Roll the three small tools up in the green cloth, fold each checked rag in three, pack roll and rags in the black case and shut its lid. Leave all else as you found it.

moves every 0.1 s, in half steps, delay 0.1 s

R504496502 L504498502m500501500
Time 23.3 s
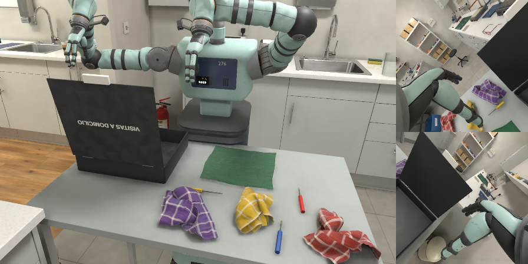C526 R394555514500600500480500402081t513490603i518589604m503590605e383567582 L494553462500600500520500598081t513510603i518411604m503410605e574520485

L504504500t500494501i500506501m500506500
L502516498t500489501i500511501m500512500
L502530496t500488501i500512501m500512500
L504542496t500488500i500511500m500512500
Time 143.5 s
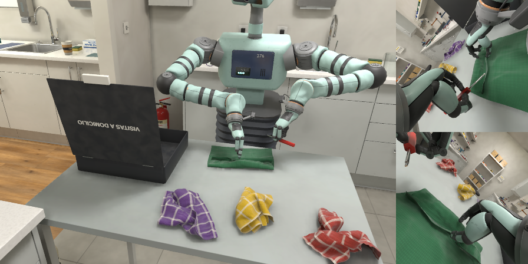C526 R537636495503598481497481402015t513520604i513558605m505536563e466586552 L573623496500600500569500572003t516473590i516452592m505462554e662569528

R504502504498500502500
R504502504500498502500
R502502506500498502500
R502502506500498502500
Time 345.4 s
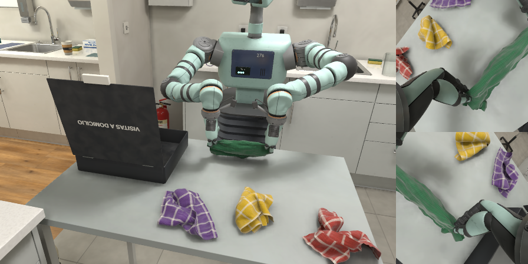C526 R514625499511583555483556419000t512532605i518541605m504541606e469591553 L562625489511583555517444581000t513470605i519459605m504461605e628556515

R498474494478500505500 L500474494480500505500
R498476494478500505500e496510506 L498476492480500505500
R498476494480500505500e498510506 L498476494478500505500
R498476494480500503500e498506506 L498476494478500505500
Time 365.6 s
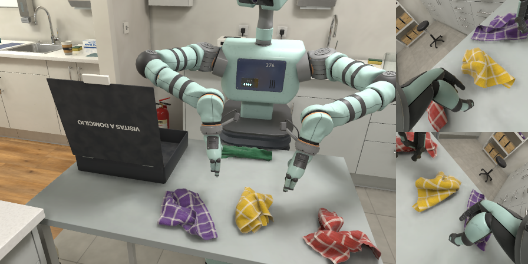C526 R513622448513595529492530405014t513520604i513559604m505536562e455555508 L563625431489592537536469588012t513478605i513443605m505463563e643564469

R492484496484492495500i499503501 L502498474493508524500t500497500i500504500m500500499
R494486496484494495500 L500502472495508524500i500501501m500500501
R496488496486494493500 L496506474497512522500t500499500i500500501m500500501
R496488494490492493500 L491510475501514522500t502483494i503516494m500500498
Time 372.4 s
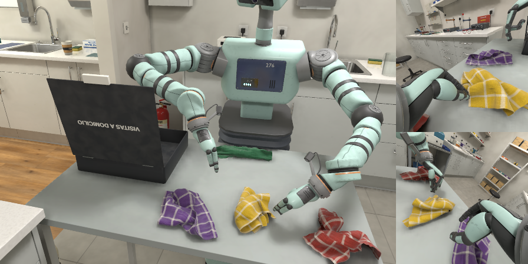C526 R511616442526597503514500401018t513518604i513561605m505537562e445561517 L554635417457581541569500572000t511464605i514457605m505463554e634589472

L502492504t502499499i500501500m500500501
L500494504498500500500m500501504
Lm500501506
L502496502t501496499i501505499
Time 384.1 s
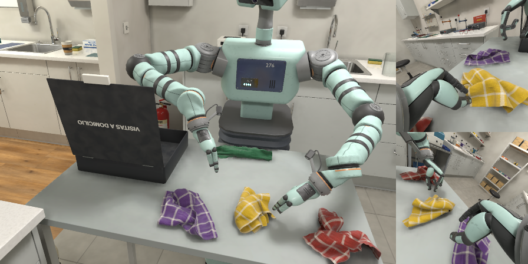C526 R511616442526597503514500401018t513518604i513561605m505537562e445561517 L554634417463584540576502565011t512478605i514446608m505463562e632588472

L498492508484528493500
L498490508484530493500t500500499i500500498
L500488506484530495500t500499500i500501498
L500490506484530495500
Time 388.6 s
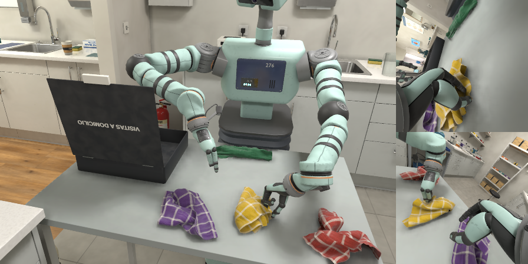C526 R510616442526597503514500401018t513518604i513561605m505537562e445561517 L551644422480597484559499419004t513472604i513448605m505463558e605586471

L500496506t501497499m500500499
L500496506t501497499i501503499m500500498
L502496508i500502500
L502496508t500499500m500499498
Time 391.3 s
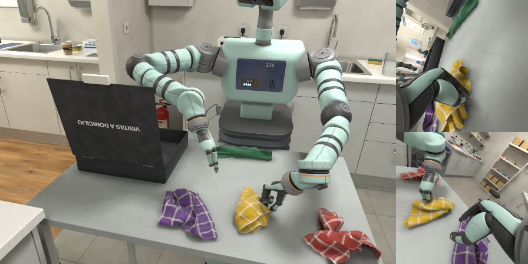C526 R510616442526597503514500401018t513518604i513561605m505537562e445561517 L550643424480597484559499419000t513465603i514455604m505462555e608588471

L508478506t500497499i500503499
L510474507500498500500t500502501i500498501m500501508
L510472507502494500500t500500502i500500502
L512470507504490498500t500499501i500501501
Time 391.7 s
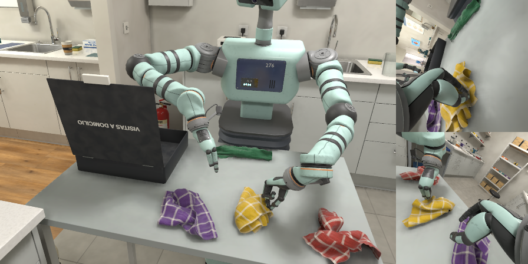C526 R511616442526597503514500401018t513518604i513561605m505537562e445561517 L551639425480597484560499420000t513466604i514454605m506464559e614587470

L512470507504486496500t500497501i501505500
L512470507504484496500t500495498i501506498m499500500
L510474507504486496500t501490496i502511496m500500498
L506484504t501490496i502511496m500500497
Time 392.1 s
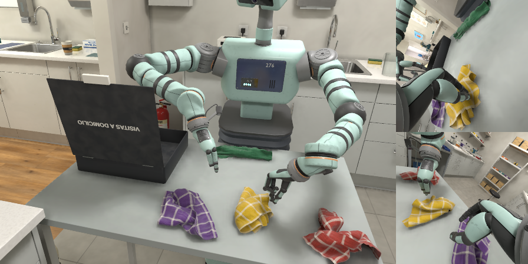C526 R511616442526597503514500401018t513518604i513561605m505537562e445561517 L554633426484598485568500427000t513465605i514456606m505464562e620586470

Lt500495499i500505499
Lm500500497
Lt500496499
L500498504t500501499i500500499m500500499
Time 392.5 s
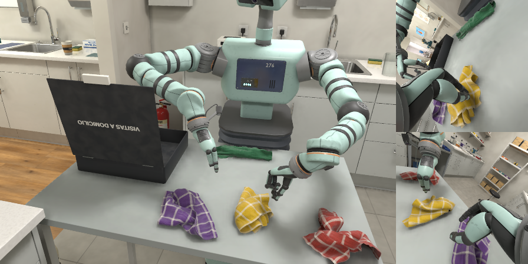C526 R511616442526597503514500401018t513518604i513561605m505537562e445561517 L554632426485598486570500428000t512465605i514456606m505463559e620586470

L500500504500502500500t500510500i499490501m500500503
L498504504500506500500t501515500i499483501m500500504
L496506504500506500500t500514500i499486500
L496510504500506500500
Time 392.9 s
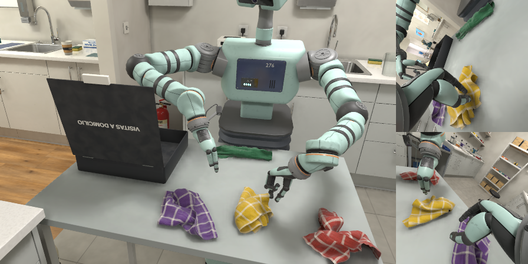C526 R511616442526597503514500401018t513518604i513561605m505537562e445561517 L553633426485598486568500426009t513475605i513445607m505464561e618586470

L494512504498510500500
L492512504498510500500t500501500
L494510504500508500500
L496510504500508500500
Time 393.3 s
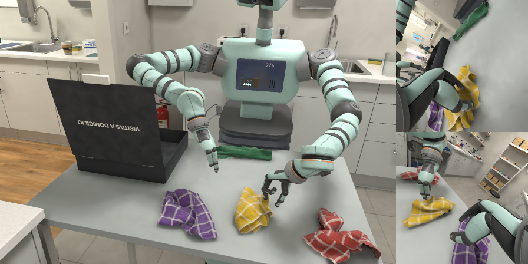C526 R511616442526597503514500401018t513518604i513561605m505537562e445561517 L551636426484598487563500422017t512481605i513440606m505463562e613586470

L496512506500508500500
L498512504
L498512504
L500514504
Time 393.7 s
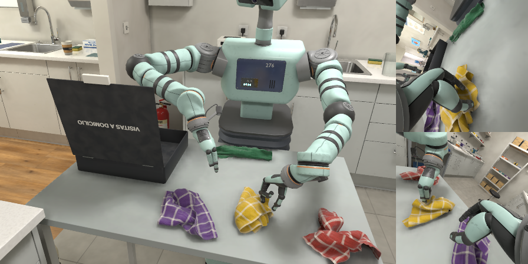C526 R510616442526597503514500401018t513518604i513561605m505537562e445561517 L550640426483598488559500419017t512481605i513440606m505463562e608587471

L502514504
L502510504
L502508504i500501500
L502506504
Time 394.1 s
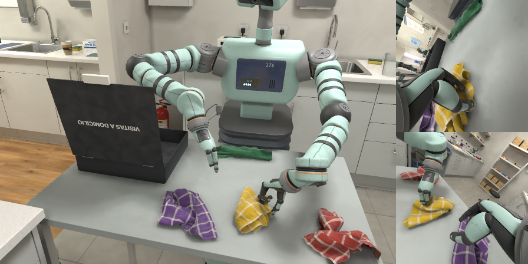C526 R511616442526597503514500401018t513518604i513561605m505537562e445560517 L550643426483598488559500419017t512481605i513440606m505463562e607588471

L502502504
hold
L502504502t501499500
hold
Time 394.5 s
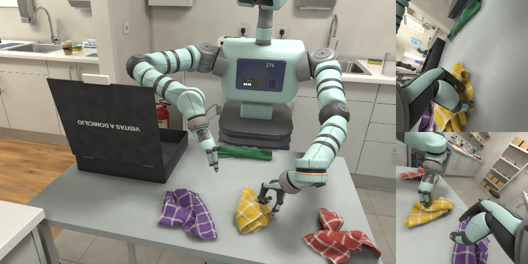C526 R511616442526597503514500401018t513518604i513561605m505537562e445561517 L550643426483598488559500420016t512481605i513441606m505463562e606588471

hold
Lt501496500i500504500
L502502504t500494500i500506500
hold
Lt501495500i501507500
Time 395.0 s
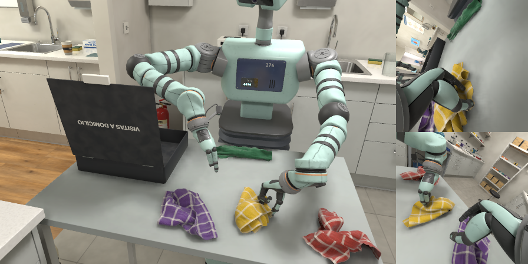C526 R511616442526597503514500401018t513518604i513561605m505537562e445561517 L550643426483598488559500419012t512478605i512444606m505463562e606588471

Lt501495500i501507500
Lt501495500i501507500
Lt500495500i501508500
L504504502t500495500i501509499
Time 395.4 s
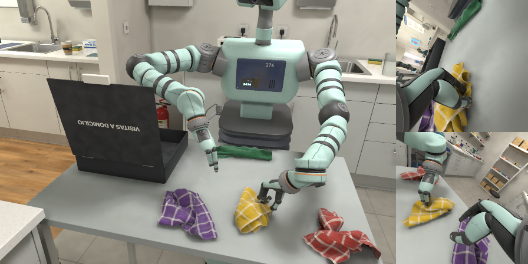C526 R510616442526597503514500401018t513518604i513561605m505537562e445561517 L550643426483598488559500419004t513472605i513448607m505463562e606588471

Lt500495500i502511498
Lt500494499i502511497
Lt500494500
Li500502499
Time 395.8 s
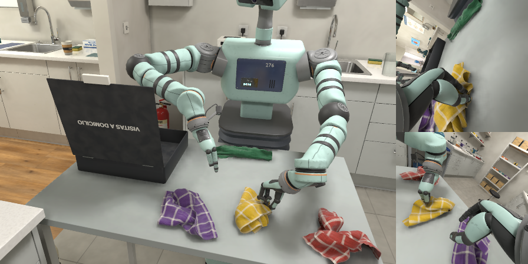C526 R510616442526597503514500401018t513518604i513561605m505537562e445561517 L550643426483598488559500420000t512468605i514456606m505463562e606588471

Lt501493498i501508498
Lt502488495i502514495m500500498
Lt503484493i504518492m500500497
L502502504
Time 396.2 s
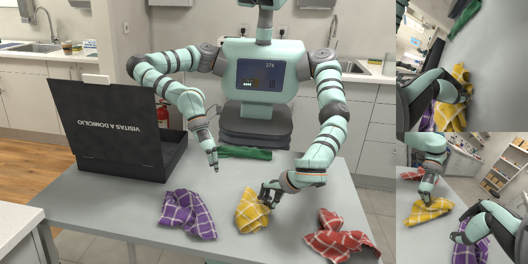C526 R511616442526597503514500401018t513518604i513561605m505537562e445561517 L550643426483598488559500420000t512468605i514456606m505463561e606588471

L502502504m500500497
L502502506i503517493
Lm500500497
hold
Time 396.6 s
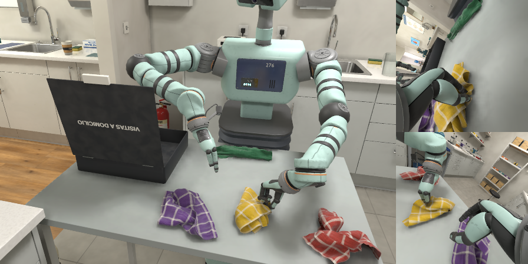C526 R511616442526597503514500401018t513518604i513561605m505537562e445561517 L549643427483598488559500420000t512468605i514457606m505463558e607588471

L502502506m500500497
hold
Lm500500498
Lm500499498
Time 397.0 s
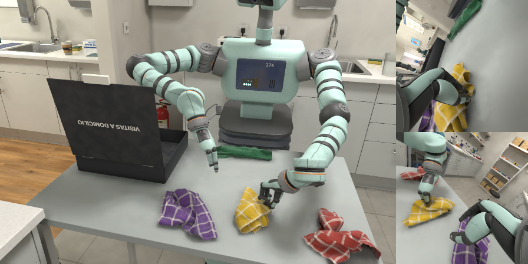C526 R511616442526597503514500401018t513518604i513561605m505537562e445561517 L549643427483598488559500419000t512469605i515458605m505463554e607588471

L502502506
hold
hold
L504494504
L506482506
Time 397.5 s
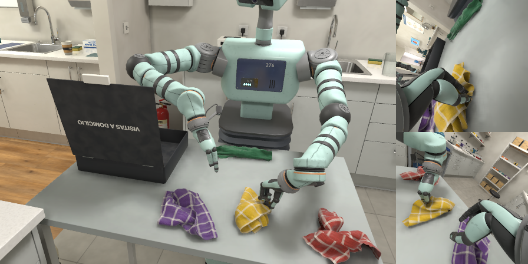C526 R511616442526597503514500401018t513518604i513561605m505537562e445561517 L549643427484598488559500420000t512469605i515458605m505462553e607588471

L508468506
L508458506500496500500
L508448508502484498500
L507444510506474496500
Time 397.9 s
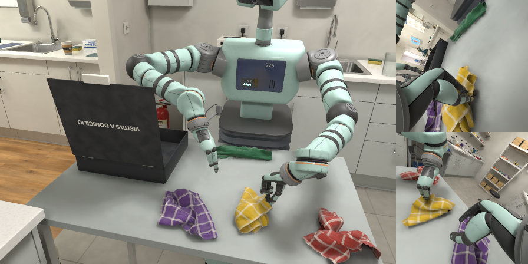C526 R510616442526597503514500401018t513518604i513561605m505537562e445560517 L550635428485598487564500423000t512469605i515458605m505462553e615587470

L509444511508470496500
L509444511506470496500
L507444510506470494500e535472492
L507444510506470494500
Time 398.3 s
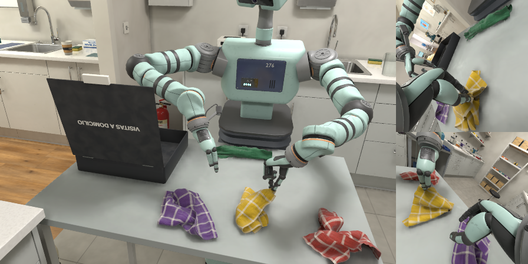C526 R511616442526597503514500401018t513518604i513561605m505537562e445561517 L552623430492599489580500440000t512469605i515458605m505462553e625582469

L507442510506472496500
L505440510506472496500
L505440512506472498500
L503436512506474500500
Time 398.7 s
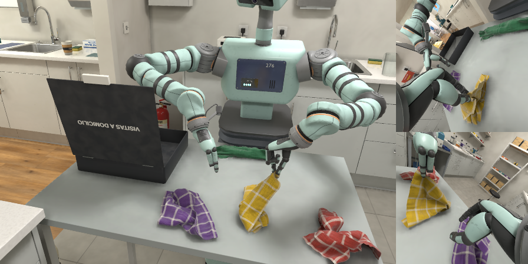C526 R511616442526597503514500401018t513518604i513561605m505537562e445561517 L553610432497600492591500460000t511469605i515458605m505462553e631576468

L503432512506474500500
L503432512504474498500
L503434512504474498500
L503432512506474500500
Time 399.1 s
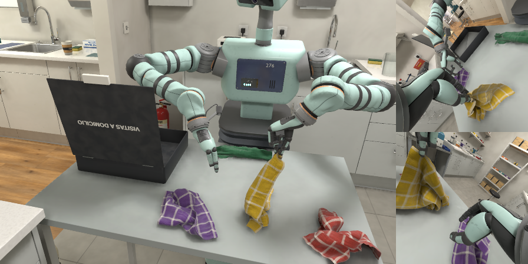C526 R511616442526597503514500401018t513518604i513561605m505537562e445561517 L554595434499600495598500479000t511469605i515458605m505462553e636567468

L503432512504474500500
L503434512504476500500
L503442510504478500500
L501452510504482498500
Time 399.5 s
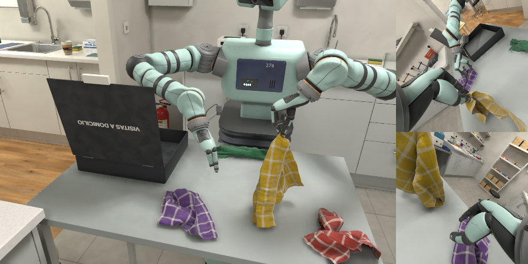C526 R511616442526597503514500401018t513518604i513561605m505537562e445561517 L554582436499600498600501498000t511469605i515458605m505462553e639558468

L502464508502488498500
L502474506502492500500
L502486504502494500500
L502494502
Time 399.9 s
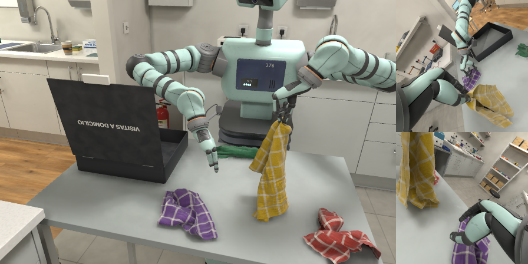C526 R511616442526597503514500401018t513518604i513561605m505537562e445561517 L554576437500600500600500506000t511469605i515458605m505462553e639554469

hold
hold
hold
hold
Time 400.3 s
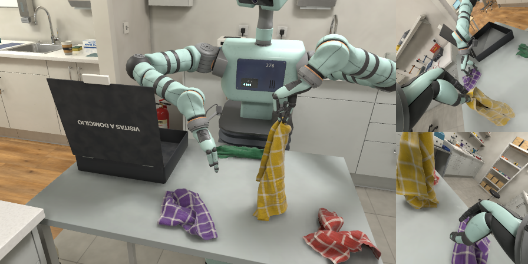C526 R511616442526597503514500401018t513518604i513561605m505537562e445561517 L555576437500600500600500506000t511469605i515458605m505462553e639554469

hold
L500498500
hold
hold
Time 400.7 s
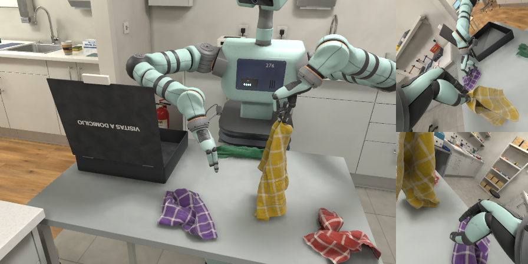C526 R511616442526597503514500401018t513518604i513561605m505537562e445561517 L554576437500600500600500506000t511469605i515458605m505462553e639554469

hold
hold
hold
hold
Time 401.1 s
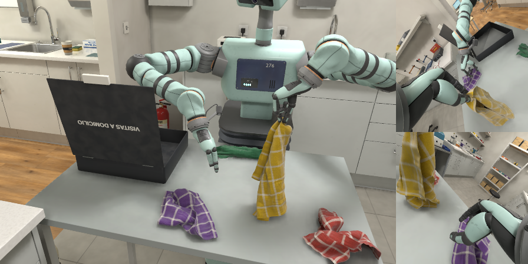C526 R511616442526597503514500401018t513518604i513561605m505537562e445561517 L554576437500600500600500506000t511469605i515458605m505462553e639554469

hold
hold
hold
hold
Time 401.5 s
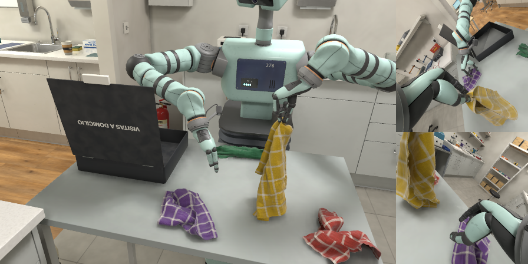C526 R511616442526597503514500401018t513518604i513561605m505537562e445561517 L554576437500600500600500506000t511469605i515458605m505462553e639554469

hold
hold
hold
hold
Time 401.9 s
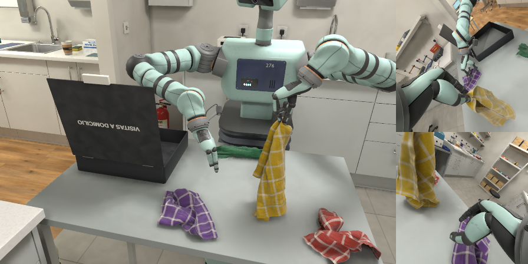C526 R511616442526597503514500401018t513518604i513561605m505537562e445561517 L554576437500600500600500506000t511469605i515458605m505462553e639554469

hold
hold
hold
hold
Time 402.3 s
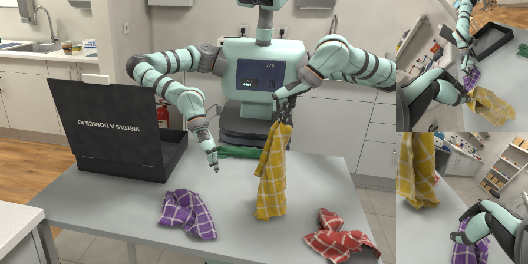C526 R511616442526597503514500401018t513518604i513561605m505537562e445561517 L554576437500600500600500506000t511469605i515458605m505462553e639554469

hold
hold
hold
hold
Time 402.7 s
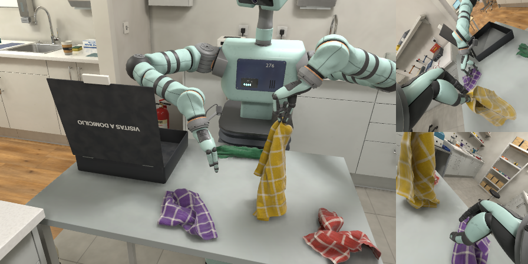C526 R511616442526597503514500401018t513518604i513561605m505537562e445561517 L554576437500600500600500506000t511469605i515458605m505462553e639554469

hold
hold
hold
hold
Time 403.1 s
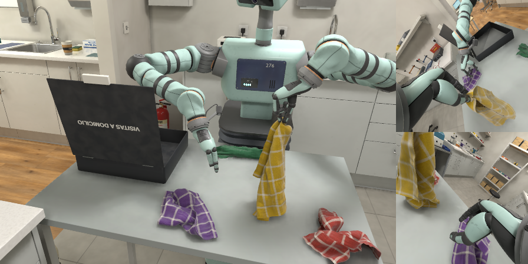C526 R511616442526597503514500401018t513518604i513561605m505537562e445561517 L554576437500600500600500506000t511469605i515458605m505462553e639554469

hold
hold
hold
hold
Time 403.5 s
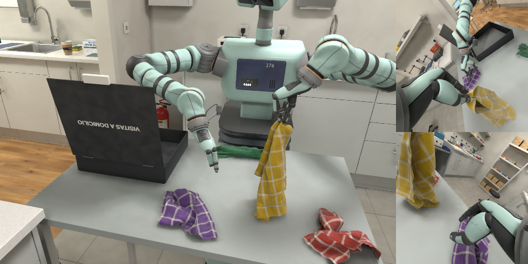C526 R511616442526597503514500401018t513518604i513561605m505537562e445561517 L554576437500600500600500506000t511469605i515458605m505462553e639554469

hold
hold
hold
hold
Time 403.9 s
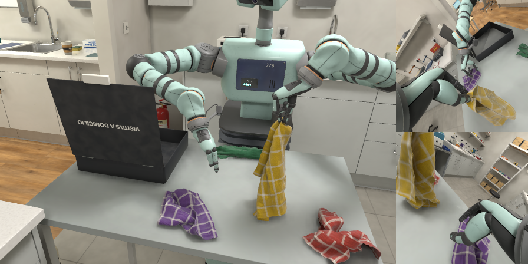C526 R511616442526597503514500401018t513518604i513561605m505537562e445561517 L554576437500600500600500506000t511469605i515458605m505462553e639554469

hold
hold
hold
R504498502500500496500t500501500i500498500
R508498502500502492500t500503500i500496500
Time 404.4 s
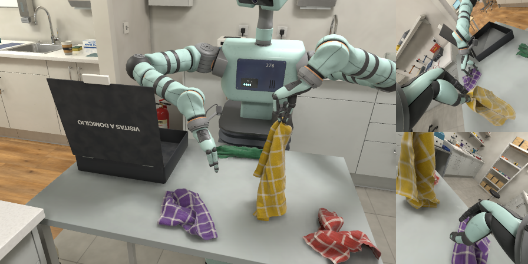C526 R511616442527596504514500401018t513518604i513561606m505537562e445561517 L554576437500600500600500506000t511469605i515458605m505462553e639554469

R510498503501502486500t501513497i502486496m500500498
R514498503501502482500t500501500i500498500m501500500
R518498503501502478500t500509498i501490498m500500499
R520500503502502472500t499496501i499504501m500500501
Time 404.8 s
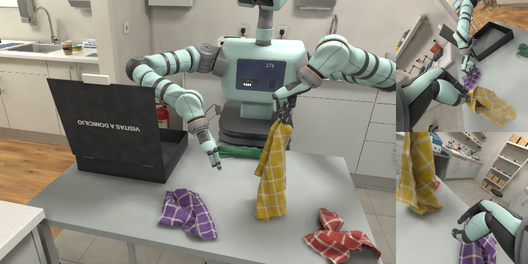C526 R514616442539592504513499401007t513525603i513553604m505537562e445564518 L554576437500600500600500506000t511469605i515458605m505462553e639554469

R522502503502504470500i499504501
R522500501502504472500
R522500503502502472500t500498501
R524502503502502472500
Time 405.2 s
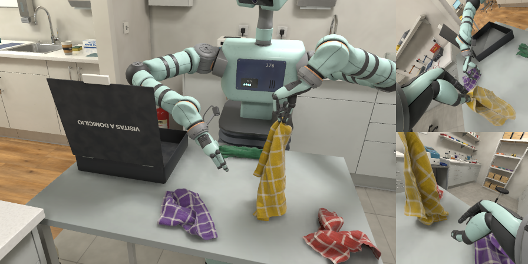C526 R520616442559581505510498401012t512522604i513556605m505537562e444569519 L554576437500600500600500506000t511469605i515458605m505462553e639554469

R524502503504504470500
R524502503504504470500
R524502503502502472500
R524502503502502472500
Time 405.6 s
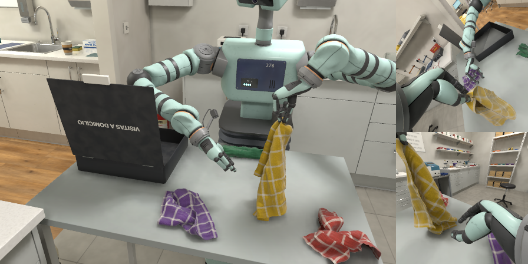C526 R525617442575566505508499400012t512522605i513556605m505537562e445577520 L554576437500600500600500506000t511469605i515458605m505462553e639554469

R524500503502504472500
R524500503502504472500
R520500503502504474500
R518500503501502480500
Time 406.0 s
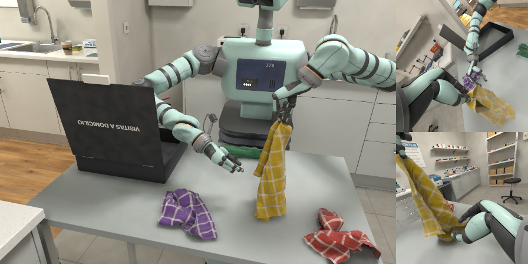C526 R530617442587548504505499400012t512522605i513556605m505537562e446586522 L554576437500600500600500506000t511469605i515458605m505462553e639554469

R514500503501502486500
R510500503501502490500
R506498502500500494500
hold
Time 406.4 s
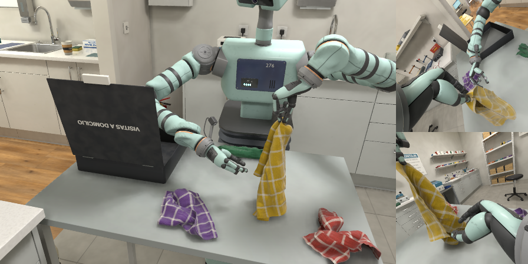C526 R532618442591541504504500400012t512522605i513556605m505537562e448592523 L554576437500600500600500506000t511469605i515458605m505462553e639554469

hold
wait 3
R504496502
hold
hold
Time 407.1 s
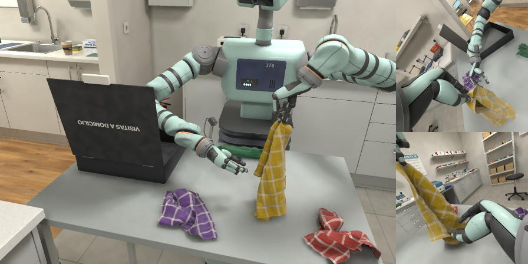C526 R533618442591541504504500400012t512522605i513556605m505537562e448592523 L554576437500600500600500506000t511469605i515458605m505462553e639554469

hold
R504498504500502500500
R508498504500504500500
R512500505500506500500
